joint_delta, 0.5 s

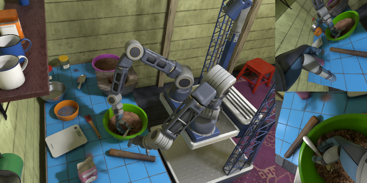R joints 22 55 20 111 32 32 -4, 600 -40 89, -57 71 -41, 57 -1 -82, 28, tips 13 19 105, 17 60 106, 4 60 106, -11 60 102. L joints 50 25 30 118 39 41 -112, 619 211 266, 0 0 -100, -52 85 0, 81, tips 13 10 103, 18 -89 104, 3 -89 105, -11 -90 102. Torso joints 296. Camera 885 768 1202, -28 -68 -67, -94 34 5

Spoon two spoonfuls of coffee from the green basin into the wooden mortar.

R497513492477489542508487t500507500i500492500m500492500r500493500
